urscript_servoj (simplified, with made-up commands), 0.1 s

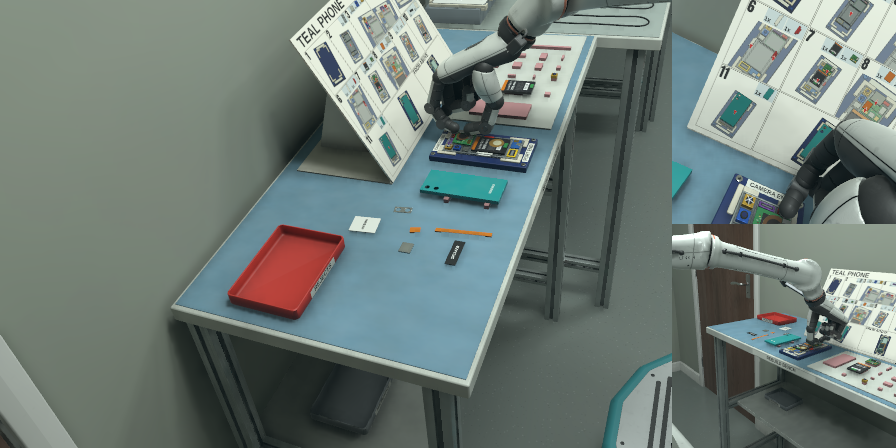R joints 14 0 103 5 50 -27, 634 -55 17, 2 17 -99, 99 -11 0, 0, tips 24 52 155, 26 81 156, 10 64 89, -15 60 80, -31 60 72. Torso joints 281. Base. Camera 300 976 710, 41 -66 -63, -90 -41 -15
servoj([0.2381, -0.0053, 1.7906, 0.0907, 0.8731, -0.4692])
rq_move(255)
set_thumb([0.024, 0.052, 0.155])
set_index([0.026, 0.081, 0.156])
set_middle([0.010, 0.064, 0.089])
set_ring([-0.015, 0.060, 0.080])
set_little([-0.031, 0.060, 0.072])
set_torso([0.281])
set_base([0.000, 0.000, 0.0000])

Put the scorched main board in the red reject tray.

servoj([0.2214, -0.0090, 1.7534, 0.0531, 0.9142, -0.4412])
rq_move(254)
set_thumb([0.025, 0.058, 0.152])
set_index([0.027, 0.076, 0.153])
set_ring([-0.015, 0.061, 0.080])
set_base([0.000, 0.000, 0.0003])
